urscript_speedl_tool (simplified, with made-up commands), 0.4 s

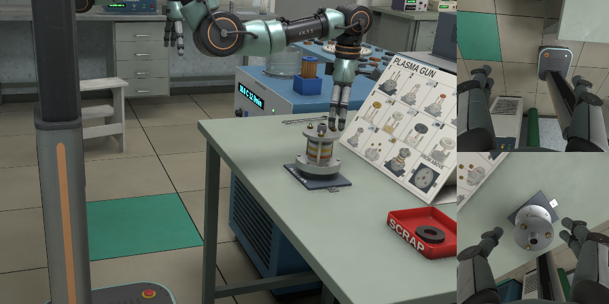R 287 388 1232, -1 100 0, -27 0 -96, 95, tips 0 -59 146, 12 54 147, -12 53 147. L -160 329 1730, 0 100 0, 33 0 -94, 126, tips 0 75 145, 12 -74 147, -12 -74 147. Base. Camera 554, 2 37 93, 100 -4 0

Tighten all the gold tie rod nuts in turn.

right: speedl(in_tool([0.011, -0.010, -0.002, 0.01, 0.00, -0.15]), a=5)
right: rq_move(78)
right: set_thumb([0.000, -0.001, 0.000])
right: set_index([0.000, -0.006, -0.003])
right: set_middle([0.000, -0.003, -0.003])
left: speedl(in_tool([-0.001, 0.000, 0.000, 0.00, 0.00, 0.00]), a=5)
left: rq_move(0)
left: set_thumb([0.000, 0.000, 0.000])
left: set_index([0.000, 0.000, 0.000])
left: set_middle([0.000, 0.000, 0.000])
set_base([0.000, 0.000, 0.000])
